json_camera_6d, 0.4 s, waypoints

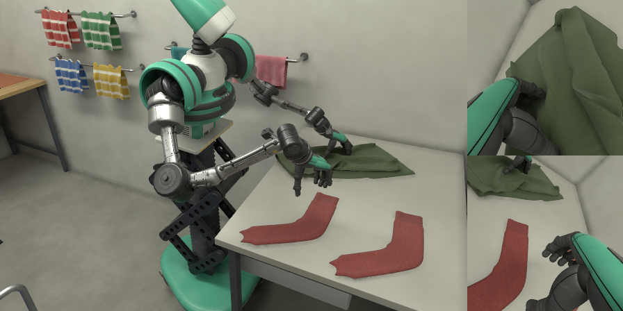R 217 90 1027, 4 87 49, 79 -33 52, 69, tips 15 4 124, 21 89 125, 4 89 125, -13 89 122, -27 90 109. L 435 5 1489, 6 86 51, -98 15 -15, 96, tips 14 14 121, 21 -96 127, 5 -104 126, -13 -104 122, -28 -102 104. Base. Camera 976, -4 -87 -50
{"right": {"position": [0.217, 0.090, 1.027], "rotation": [-0.618, -0.369, 0.694, 0.785, -0.330, 0.524], "gripper": 0.069, "thumb": [0.015, 0.004, 0.124], "index": [0.021, 0.089, 0.125], "middle": [0.004, 0.089, 0.125], "ring": [-0.013, 0.089, 0.122], "little": [-0.027, 0.090, 0.109]}, "left": {"position": [0.435, 0.005, 1.489], "rotation": [0.202, 0.486, -0.850, -0.977, 0.153, -0.145], "gripper": 0.096, "thumb": [0.014, 0.014, 0.121], "index": [0.021, -0.096, 0.127], "middle": [0.005, -0.104, 0.126], "ring": [-0.013, -0.104, 0.122], "little": [-0.028, -0.102, 0.104]}, "base": [0.000, 0.000, 0.000]}

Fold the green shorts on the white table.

{"right": {"position": [0.217, 0.090, 1.027], "rotation": [-0.618, -0.370, 0.694, 0.785, -0.329, 0.524], "gripper": 0.069, "thumb": [0.015, 0.004, 0.124], "index": [0.021, 0.088, 0.125], "middle": [0.004, 0.089, 0.125], "ring": [-0.013, 0.088, 0.122], "little": [-0.027, 0.091, 0.109]}, "left": {"position": [0.428, 0.008, 1.493], "rotation": [0.064, 0.503, -0.862, -0.997, 0.069, -0.034], "gripper": 0.096, "thumb": [0.013, 0.015, 0.121], "index": [0.021, -0.092, 0.127], "middle": [0.005, -0.103, 0.126], "ring": [-0.013, -0.104, 0.122], "little": [-0.028, -0.103, 0.104]}, "base": [0.000, 0.000, 0.000]}
